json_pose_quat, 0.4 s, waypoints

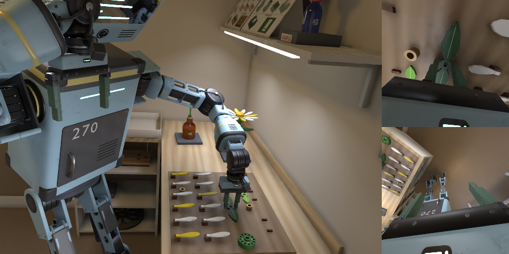R 303 -206 519, 0 0 -100, 0 -100 0, 110. L 454 348 24, -1 1 -100, -76 -65 0, 32. Base. Camera 828 -592 733, -50 79 -36, 83 56 7
{"right": {"position": [0.303, -0.206, 0.519], "rotation": [0.001, -1.000, 0.000, -0.001], "gripper": 0.110}, "left": {"position": [0.454, 0.348, 0.024], "rotation": [0.003, -0.910, 0.415, 0.006], "gripper": 0.032}, "base": [0.000, 0.000, 0.000]}

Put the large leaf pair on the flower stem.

{"right": {"position": [0.302, -0.205, 0.520]}, "left": {"position": [0.454, 0.348, 0.029], "gripper": 0.015}}
